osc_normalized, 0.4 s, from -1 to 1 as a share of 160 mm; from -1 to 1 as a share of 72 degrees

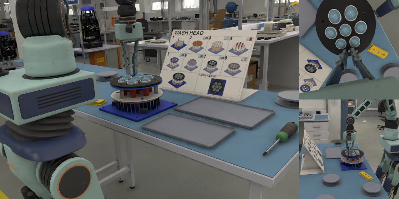R 434 133 140, 0 0 -100, -92 40 0, 15. Base. Camera -334 -738 371, 67 68 -30, 70 -71 -6

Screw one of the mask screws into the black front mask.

[0.000, 0.000, 0.002, 0.003, -0.003, 0.685, 0.78, 0.000, 0.000, 0.000]
